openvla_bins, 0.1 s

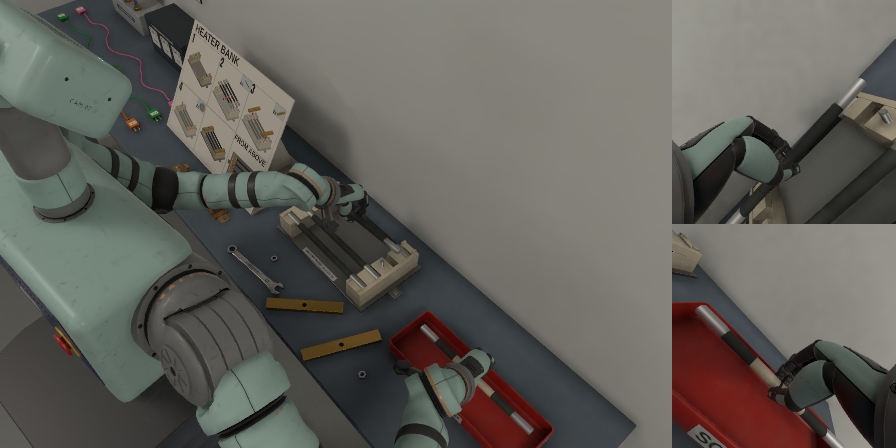R 246 271 1008, 21 49 84, 75 -64 19, 9, tips 13 29 104, 17 49 105, 4 50 105. L 41 -18 1205, 12 56 82, -77 57 -28, 7, tips 13 -30 104, 17 -50 105, 3 -49 105. Base. Camera 1011, -1 -64 -77

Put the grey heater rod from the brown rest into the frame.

128 129 129 128 128 128 0 128 128 128 128 128 128 128 128 128 128 132 133 128 128 128 0 128 128 128 128 128 128 128 128 128 128 128 128
